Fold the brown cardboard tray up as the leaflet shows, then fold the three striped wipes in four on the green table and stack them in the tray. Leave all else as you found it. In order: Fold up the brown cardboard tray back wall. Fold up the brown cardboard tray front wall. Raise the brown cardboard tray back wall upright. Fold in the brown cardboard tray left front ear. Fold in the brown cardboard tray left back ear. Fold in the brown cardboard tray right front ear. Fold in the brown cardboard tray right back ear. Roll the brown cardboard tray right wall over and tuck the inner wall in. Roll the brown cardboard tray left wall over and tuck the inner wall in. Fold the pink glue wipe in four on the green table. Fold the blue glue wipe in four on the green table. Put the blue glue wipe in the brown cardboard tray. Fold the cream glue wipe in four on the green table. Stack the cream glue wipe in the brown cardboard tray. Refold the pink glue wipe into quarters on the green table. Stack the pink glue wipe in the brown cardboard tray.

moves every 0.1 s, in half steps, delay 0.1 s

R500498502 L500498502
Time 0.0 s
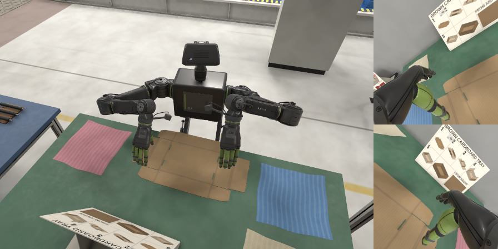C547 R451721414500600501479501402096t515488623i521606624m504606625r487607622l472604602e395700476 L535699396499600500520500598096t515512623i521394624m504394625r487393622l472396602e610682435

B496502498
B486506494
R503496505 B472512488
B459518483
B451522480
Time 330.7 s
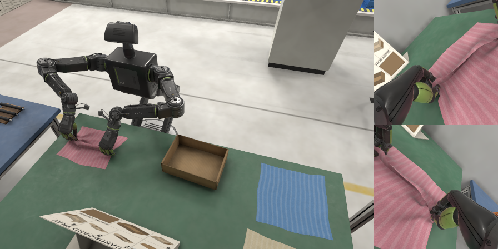C547 R339749462500600498479498402000t515541623i522550626m503547625r487547622l473549609e295687545 L394748437499600498549502587000t521449618i519438625m505461621r487452622l472450609e482703473

R500476502
R500472502
R500470502
R500472502
R502482502
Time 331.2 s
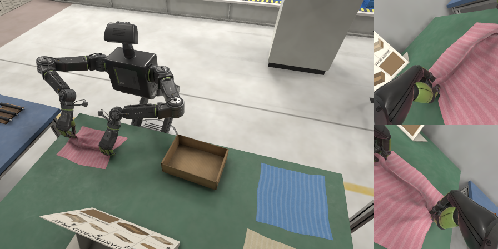C547 R339743463500600498478498402000t515541623i522550626m503547625r487547622l473549609e295685546 L394748437499600498549502587000t521449618i519438625m505461621r487452622l472450609e482703473

hold
hold
hold
R500492500 L502492502
R500488500 L502484502
R500482500 L502472500i501522491
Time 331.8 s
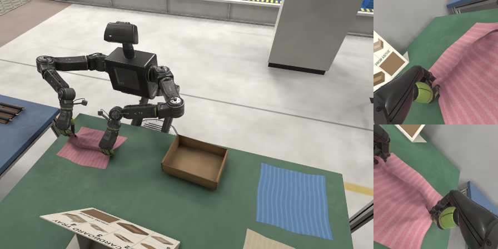C547 R339740462500600498478498402000t515541623i522550626m503547625r487547622l473549609e295684546 L394747437499600499549502587000t521449618i519438625m505461621r487452622l472450609e482703473

R500478500 L502464500
R498476498 L502462502
R498476498 L500462502
R498478498e506486501 L500462502
R498476498 L502462502t499478486
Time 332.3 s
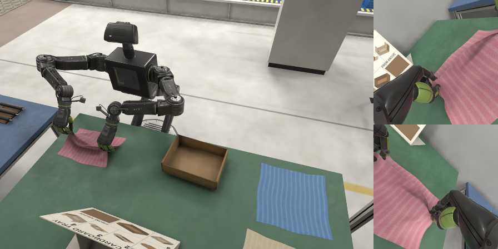C547 R339735461500600498478498402000t515541623i522550626m503547625r487547622l473549609e295682546 L394738437499600498549502587000t522448618i523438625m505463619r487452622l472450609e482699473

R500476498 L503462503
R500476498 L502464500
R500480498 L500470502m500501500
R500486498 L500478502
R500492500 L502488502
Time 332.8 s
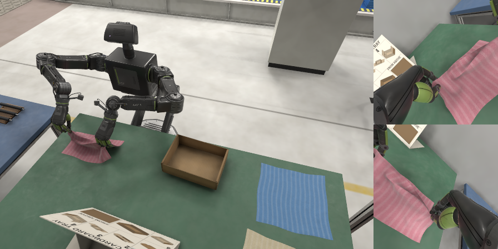C547 R338730460500600498478498402000t515541623i522550626m503547625r487547622l473549609e297679546 L394729437499600499549502587000t522448618i523437625m505463620r487452622l472450609e481696474

hold
hold
L500498502
hold
hold
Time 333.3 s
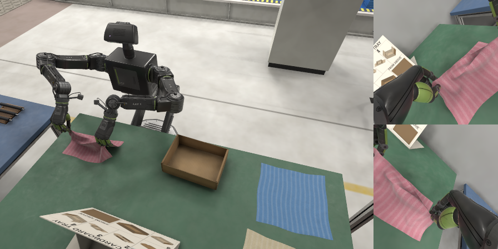C547 R338729460500600498478498402000t515541623i522550626m503547625r487547622l473549609e297679546 L394729437499600499549502587000t522448618i523437625m505463620r487452622l472450609e481695474

hold
R499500504
hold
R502498502
hold
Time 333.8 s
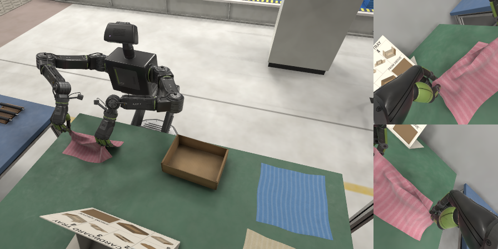C547 R338729460500600498478498402000t515541623i522550626m503547625r487547622l473549609e297679547 L394729437499600499549502587000t522448618i523437625m505463620r487452622l472450609e481695474

hold
hold
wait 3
R498504498 L499504496
R498512491 L496510489
R495520485 L493518484e491504496
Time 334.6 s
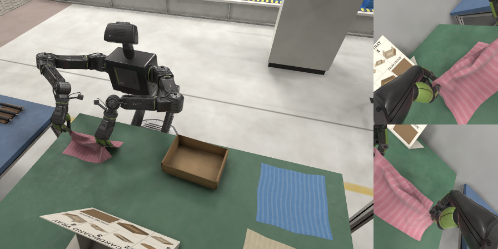C547 R338730460500600498478498402000t515541623i522550626m503547625r487547622l473549609e297679546 L394729437499600499549502587000t522448618i523437625m505463620r487452622l472450609e481696474

R494524480 L494522478e489506496
R494526480 L494526478e491512496
R494528482 L494528480e491514496
R495528485 L494526482
R495528485 L494528482
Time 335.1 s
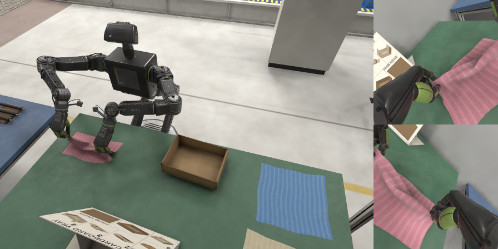C547 R337737455500600499478498402000t515541623i522550626m503547625r487547622l473549609e298682543 L392736431499600499549501587000t522448618i523437625m505463620r487452622l472450609e479698473

R495530487 L493532484
R496530489 L497530487
R498524491 L498524491
R499516494 L497516495
R500508498 L498508498
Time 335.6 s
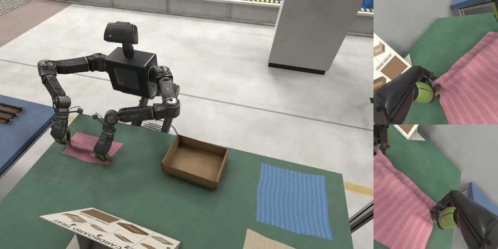C547 R335745451500600499478498402000t515541623i522550626m503547625r487547622l473549609e298687540 L391744427499600499549501587000t522448618i523437625m505463620r487452622l472450609e477702472

R500502502
hold
hold
Rt505532482i497478489m502491495r500502500l499502500 Lt498482488i497520492m500498500r500498500l500498500
Rt502513494i498495497m501505499r499511501l498509501 Lt495500499i498508497m499487503r499489501l498492501
Rt501489501i499514500m501515501r499523502l498521501 Lt494522505i499495500m499470506r499479500l499481501
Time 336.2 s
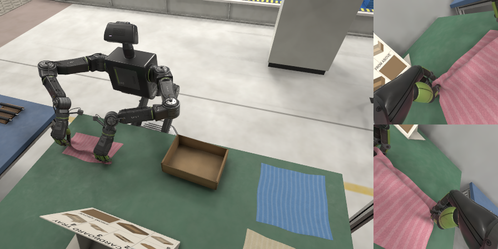C547 R335746451500600498478498402000t515542623i522551626m503547625r487548622l473550609e298688539 L391746426499600499549502587000t522448618i522437625m505463620r487452622l472450609e477703472

Rt500479502i500521500m501526502r500523500l500519500 Lt494531506i500491500m499466506r500478500l500479500
Rt501475502i500521499m501522500r501516499l501513499 Lt494533506i500489501m499470504
Rt500482501i500512499m500512499r501506498l501508499 Lt497518502i500491500m500481500l501492499
Rt500494500m500502499 Lt499505500i500497500m500491500
Rt500501500i500499500 Lt501498500i500501500m500501500
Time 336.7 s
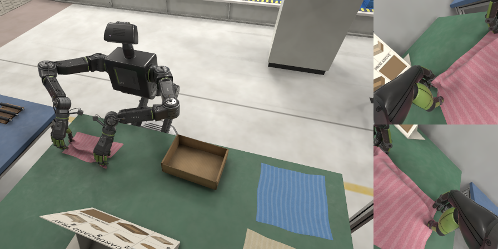C547 R335746451500600498478498402038t515520624i521573625m504573625r487573622l472572609e298688539 L391746426499600499549502587040t514480625i521427625m504425625r487428622l472427610e477703472

Lm500505500
hold
hold
Lm500501500
R500490502 L500492502
R500480502 L500482502
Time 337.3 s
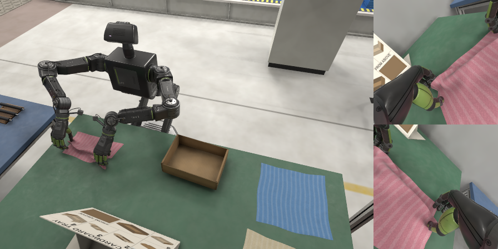C547 R335746451500600498478498402036t515521624i521572625m504572625r487573621l472575609e298688539 L391746426499600499549502587036t515479625i521427625m504427625r487427622l472426609e477703472

R502466502 L502468502
R502454502e508476502 L502456502
R501452506500494500500 L503454505500502500500
R503462513500488500500 L504462511500508500500
R504476517500480500500 L506472520500514500500
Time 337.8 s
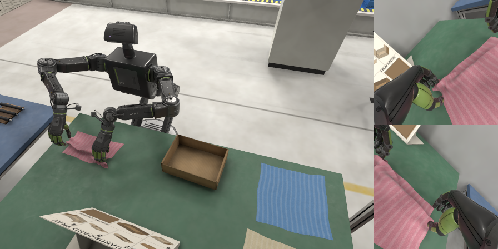C547 R335738451500600498480498402036t515521624i521572625m504572625r487573621l472575609e299683541 L391737426499600499550502587036t515479625i521427625m504427625r487427622l472426609e476700472

R504488521500474500500 L510484529500520500500
R503494525500470500500 L513490534500524500500e529496508
R506496528500470500500 L513494535500528500500
R506496528500470500500 L513494535500528500500
R507494526500470498500 L515494536500528500500
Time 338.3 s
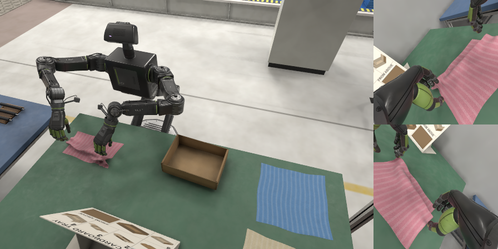C547 R336734457500600498504498400036t515521624i521572625m504572625r487573621l472575609e294685547 L393733434499600499566502575036t515479625i521427625m504427625r487427622l472426609e483698474

R505496526500470498500 L513494535500526500500
R507494526500468500500e488504518 L513494535500526500500
R505496524500472500500e491504514 L511496533500524500500
R504494519500480500500 L509496524502520502500
R501496513500488500500 L507496516502512500500
